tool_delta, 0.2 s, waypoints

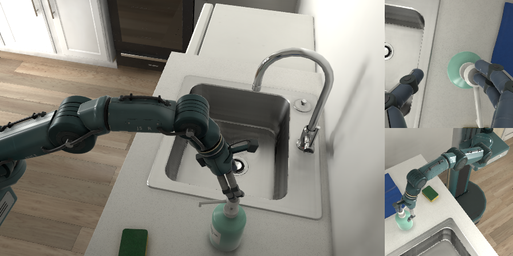R 116 675 468, 46 89 0, 1 -1 -100, 60, tips 0 -38 122, 10 37 123, -10 36 124. Camera 885, 2 73 68, 100 -3 0

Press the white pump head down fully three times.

R504500495501500501500t500499501i500500500m500499500
